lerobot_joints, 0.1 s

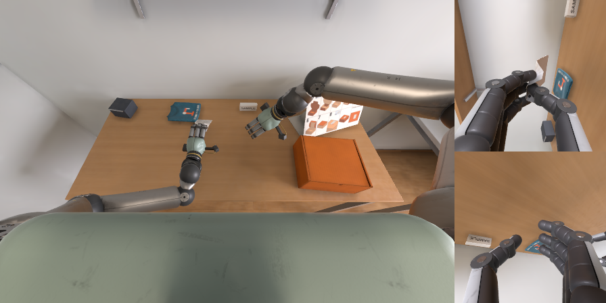R joints 90 48 -102 111 -53 -5 21, 542 -123 1083, 21 38 -90, -64 75 16, 26, tips 0 -23 145, 23 21 146, 0 21 146, -23 21 147. L joints 22 36 -84 111 72 -27 19, 558 122 1071, 99 -7 -9, -9 1 -100, 0, tips 0 4 144, 23 0 144, 0 -8 147, -23 -2 145. Torso joints 913. Base. Head 0 60. Camera 121 1 1622, 49 0 -87, 0 -100 0
{"right_j1.pos": 89.7, "right_j2.pos": 48.3, "right_j3.pos": -101.7, "right_j4.pos": 110.8, "right_j5.pos": -53.0, "right_j6.pos": -4.8, "right_j7.pos": 21.3, "right_grip.pos": 21, "right_thumb_x.pos": 0.0, "right_thumb_y.pos": -22.6, "right_thumb_z.pos": 145.0, "right_index_x.pos": 23.0, "right_index_y.pos": 21.2, "right_index_z.pos": 146.3, "right_middle_x.pos": 0.0, "right_middle_y.pos": 21.2, "right_middle_z.pos": 146.3, "right_ring_x.pos": -23.0, "right_ring_y.pos": 20.7, "right_ring_z.pos": 146.5, "left_j1.pos": 21.8, "left_j2.pos": 36.2, "left_j3.pos": -83.7, "left_j4.pos": 110.5, "left_j5.pos": 71.6, "left_j6.pos": -26.6, "left_j7.pos": 19.2, "left_grip.pos": 0, "left_thumb_x.pos": 0.0, "left_thumb_y.pos": 4.5, "left_thumb_z.pos": 144.0, "left_index_x.pos": 23.0, "left_index_y.pos": 0.0, "left_index_z.pos": 143.9, "left_middle_x.pos": 0.0, "left_middle_y.pos": -8.1, "left_middle_z.pos": 146.9, "left_ring_x.pos": -23.0, "left_ring_y.pos": -1.6, "left_ring_z.pos": 145.4, "t1.pos": 913.1, "forward.pos": 0.0, "left.pos": 0.0, "turn_left.pos": 0.0, "pan.pos": 0.1, "tilt.pos": 60.2}

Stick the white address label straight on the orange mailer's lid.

{"right_j1.pos": 89.7, "right_j2.pos": 48.2, "right_j3.pos": -101.7, "right_j4.pos": 110.8, "right_j5.pos": -53.0, "right_j6.pos": -4.8, "right_j7.pos": 21.4, "right_grip.pos": 21, "right_thumb_x.pos": 0.0, "right_thumb_y.pos": -22.9, "right_thumb_z.pos": 145.6, "right_index_x.pos": 23.0, "right_index_y.pos": 20.5, "right_index_z.pos": 145.6, "right_middle_x.pos": 0.0, "right_middle_y.pos": 20.5, "right_middle_z.pos": 145.7, "right_ring_x.pos": -23.0, "right_ring_y.pos": 21.1, "right_ring_z.pos": 146.6, "left_j1.pos": 21.8, "left_j2.pos": 36.3, "left_j3.pos": -83.7, "left_j4.pos": 110.5, "left_j5.pos": 71.6, "left_j6.pos": -26.6, "left_j7.pos": 19.3, "left_grip.pos": 0, "left_thumb_x.pos": 0.0, "left_thumb_y.pos": -2.5, "left_thumb_z.pos": 141.0, "left_index_x.pos": 23.0, "left_index_y.pos": -0.6, "left_index_z.pos": 143.8, "left_middle_x.pos": 0.0, "left_middle_y.pos": 7.7, "left_middle_z.pos": 139.0, "left_ring_x.pos": -23.0, "left_ring_y.pos": -2.2, "left_ring_z.pos": 145.7, "t1.pos": 913.1, "forward.pos": -10.5, "left.pos": -63.2, "turn_left.pos": 0.0, "pan.pos": 0.1, "tilt.pos": 60.2}
